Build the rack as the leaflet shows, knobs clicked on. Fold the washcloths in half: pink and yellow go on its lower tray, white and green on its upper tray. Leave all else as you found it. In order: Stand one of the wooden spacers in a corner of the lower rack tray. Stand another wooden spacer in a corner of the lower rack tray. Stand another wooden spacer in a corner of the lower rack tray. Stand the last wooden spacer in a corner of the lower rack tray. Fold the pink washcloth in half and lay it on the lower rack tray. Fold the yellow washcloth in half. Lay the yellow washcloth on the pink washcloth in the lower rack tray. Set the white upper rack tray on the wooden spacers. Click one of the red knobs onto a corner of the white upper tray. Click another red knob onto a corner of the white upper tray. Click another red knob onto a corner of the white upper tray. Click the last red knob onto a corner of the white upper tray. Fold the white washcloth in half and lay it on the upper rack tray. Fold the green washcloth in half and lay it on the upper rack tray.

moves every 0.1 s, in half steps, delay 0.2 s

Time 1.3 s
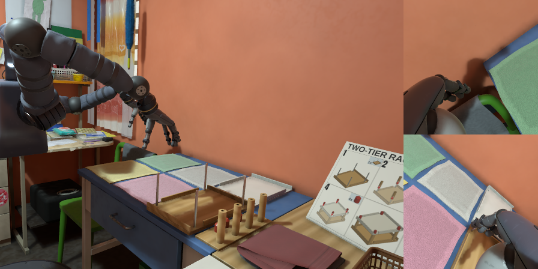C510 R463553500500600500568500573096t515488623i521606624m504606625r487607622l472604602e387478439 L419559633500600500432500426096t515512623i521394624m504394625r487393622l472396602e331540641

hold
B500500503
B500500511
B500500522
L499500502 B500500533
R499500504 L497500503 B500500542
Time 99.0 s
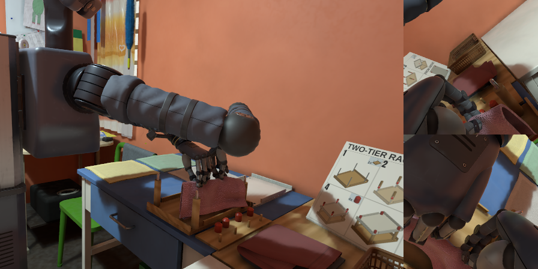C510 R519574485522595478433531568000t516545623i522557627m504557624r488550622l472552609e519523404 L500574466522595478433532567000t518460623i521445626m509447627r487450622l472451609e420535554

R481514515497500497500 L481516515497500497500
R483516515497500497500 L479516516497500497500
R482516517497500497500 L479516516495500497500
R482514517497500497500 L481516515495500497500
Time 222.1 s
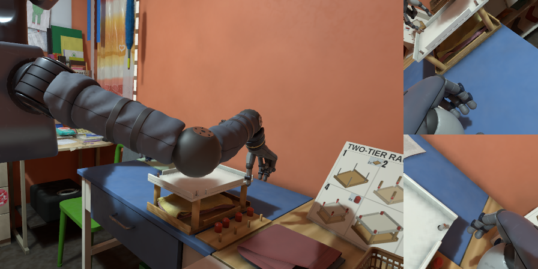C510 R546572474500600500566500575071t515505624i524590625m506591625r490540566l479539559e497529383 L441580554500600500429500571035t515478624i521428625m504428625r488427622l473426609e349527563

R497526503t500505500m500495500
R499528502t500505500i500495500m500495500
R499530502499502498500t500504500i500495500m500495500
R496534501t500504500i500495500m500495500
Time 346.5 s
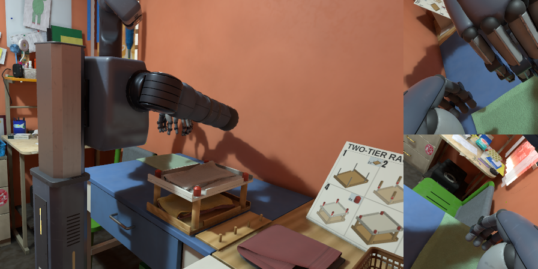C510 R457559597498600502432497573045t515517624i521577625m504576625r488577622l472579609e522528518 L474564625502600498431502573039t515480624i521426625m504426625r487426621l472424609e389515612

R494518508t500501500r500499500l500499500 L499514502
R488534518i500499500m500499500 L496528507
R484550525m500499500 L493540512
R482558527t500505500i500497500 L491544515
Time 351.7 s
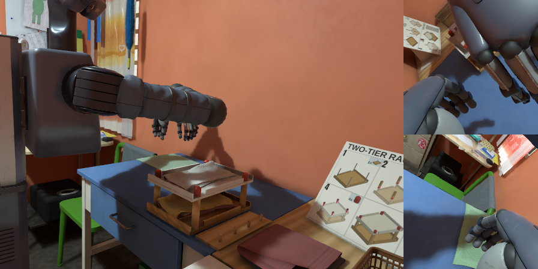C510 R457555557499600503446497584040t515519624i521574625m504575625r488576622l472577609e506518468 L482559576501600498445502583039t515480624i521426625m504426625r487426621l472424609e393514586

R538490407498490499500 L542484425500488500500
R537498405498490499500 L544492422500488500500
R537500405498490501500 L544496422500488500500e539486484
R535500404498490501500 L544496422500486500500
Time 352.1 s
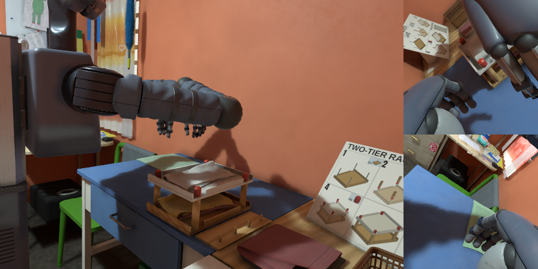C510 R464551540499600502441498581040t515519624i521574625m504575625r488576622l472577609e515516451 L490553562501600499439502579039t515480624i521426625m504426625r487426621l472424609e399510584

R533502411498492501500 L541496427500486500500
R521500445e506496445 L523498455500492500500
R506502482498498501500 L507498486
R499502502
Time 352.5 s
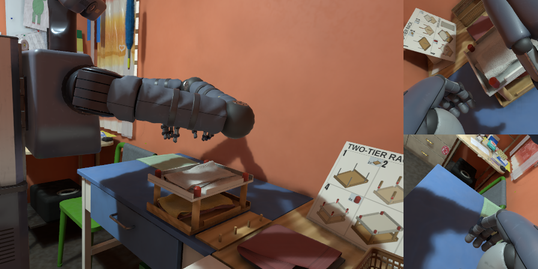C510 R472550520499600502436498577040t515519624i521574625m504575625r488576622l472577609e520518430 L500552545500600499431501573039t515480624i521426625m504426625r487426621l472424609e407507580

hold
hold
hold
R501498498 L501500498
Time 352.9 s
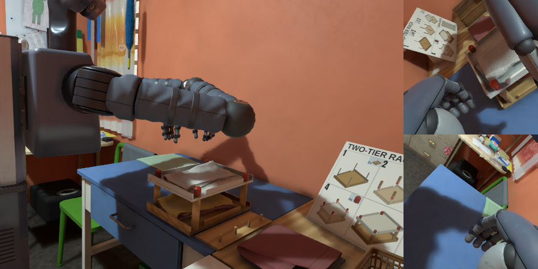C510 R473551518499600501436499576040t515519624i521574625m504575625r488576622l472577609e520518428 L500552544500600499430501572039t515480624i521426625m504426625r487426621l472424609e408507579

R502498499
L500500500
hold
hold
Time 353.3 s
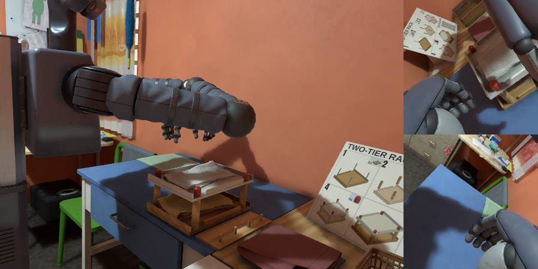C510 R473550517499600501436499576040t515519624i521574625m504575625r488576622l472577609e520517428 L501552543500600499431501572039t515480624i521426625m504426625r487426621l472424609e409507579

R514500459500496500500 L518498466502494499500
R530500418499492498500 L536496433502488499500
R538498399499492498500 L546496416501486502500
R538498401500492500500 L546496416501486502500e553478459
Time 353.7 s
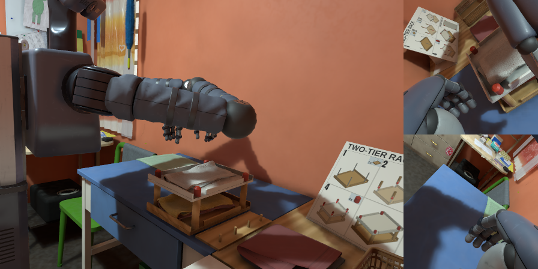C510 R474550514499600501435499576040t515519624i521574625m504575625r488576622l472577609e520518424 L502552541501600499429501571039t515480624i521426625m504426625r487426621l472424609e410506578

R535500406498490501500e482490401 L544496422502486499500
R534500408498490499500e475484405 L541496427502486499500
R534498408498490499500e469484407 L542500425500488500500
R537504405498492501500e462486411 L546504422500488500500
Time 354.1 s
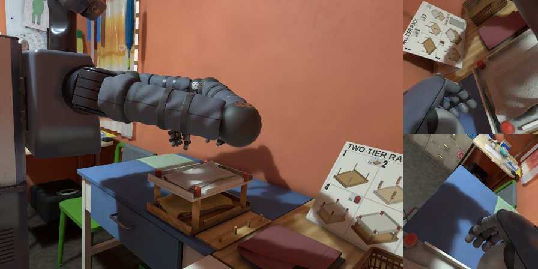C510 R484550490500600501429499571040t515519624i521574625m504575625r488576622l472577609e518517401 L513551521500600500421499562039t515480624i521426625m504426625r487426621l472424609e422502570

R540512409498494501500e458482410 L549514425499490498500
R541524413498494501500 L549524433501492498500e544532441
R540532430 L544532447
R534538448 L537536461500498500500
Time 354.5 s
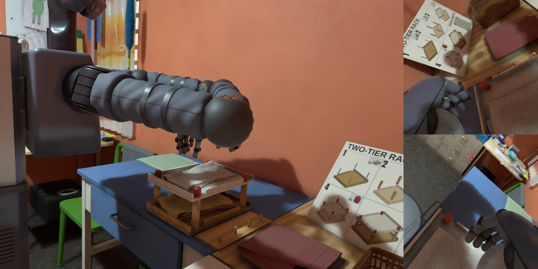C510 R492552469500600500425500566040t515519624i521574625m504575625r488576622l472577609e510513380 L524553504499600500416499555039t515480624i521426625m504426625r487426621l472424609e433500557

R524532467 L527530476
R516520481 L517518487
R506508492 L507508494
R499502498
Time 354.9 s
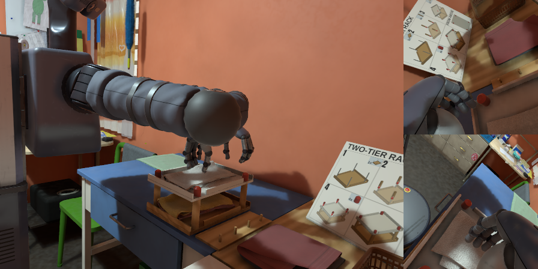C510 R499559459500600500425500566040t515519624i521574625m504575625r488576622l472577609e502511369 L531560496499600501416499554039t515480624i521426625m504426625r487426621l472424609e440507545

hold
hold
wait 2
R499498502 L499500502
L499500504
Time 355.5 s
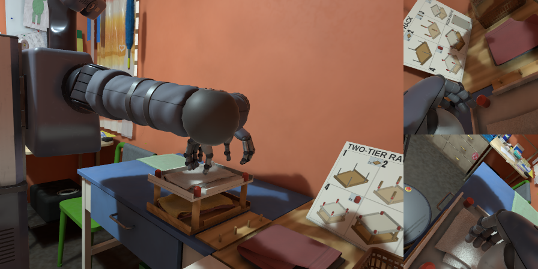C510 R499560458500600500425500566040t515519624i521574625m504575625r488576622l472577609e502511369 L532561496499600501416499554039t515480624i521426625m504426625r487426621l472424609e441508544

R499500502
hold
hold
hold
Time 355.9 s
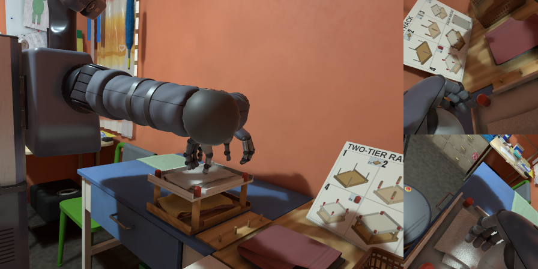C510 R499560459500600500425500566040t515519624i521574625m504575625r488576622l472577609e502511369 L532561496499600501416499554039t515480624i521426625m504426625r487426621l472424609e441508544

Rt504502501i500505500m500501500
Rt529516498i501523499m500513503r499504501
Rt549537485i503545491m500538501r498517501l497508499
Rt547556468i504553480m500559490r496549491l493522494
Rt520563456i504543475m500558479r496554484l490536484
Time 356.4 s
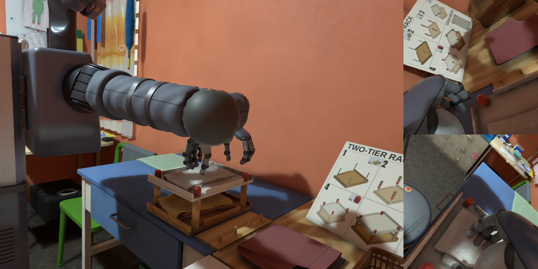C510 R499560459500600500425500566042t524523625i522582626m504578626r488576622l472577609e502511369 L532561496499600501416499554039t515480624i521426625m504426625r487426621l472424609e441508544

Rt492552461m501534482r497542481l492533481
Rt484530478i501511490m501513490l495522483
Rt494510491i499500500m500501498l498509491
Rt497494505i494478518m499478513r500494504l499501498
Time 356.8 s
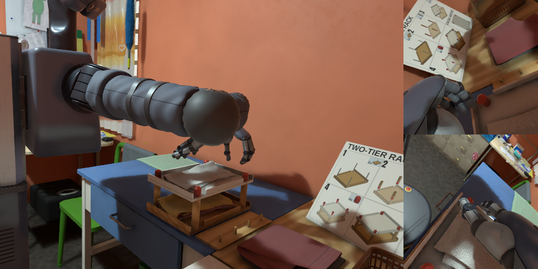C510 R499560459500600500425500566030t564597577i526640601m504646610r483636606l462616593e502511369 L532561496499600501416499554039t515480624i521426625m504426625r487426621l472424609e441508544

Rt494479513i491445529m499431514r502450517l502479514
Rt483465513i492420522m501405480r506411495l510438512
Rt472456503i497430507m503425454r507417461l515423483
Rt472463495m502467455r504453449l513444462
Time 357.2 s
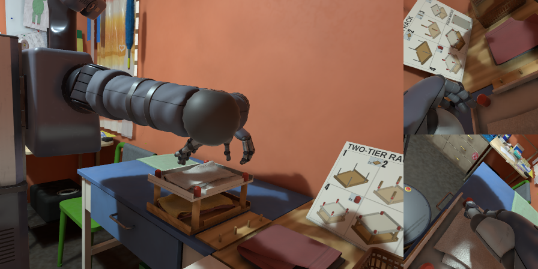C510 R499560459500600500425500566000t554590585i518605624m503598626r484607619l462608597e502511369 L532561496499600501416499554039t515480624i521426625m504426625r487426621l472424609e441508544

Rt481476494i501486497m501494479r502488468l509480463
Rt490491496i500497499m500500493l504497485
Rt496497497i500497499r500500495l501500494
Rt497498498l500500496 Lt505499501i500496501
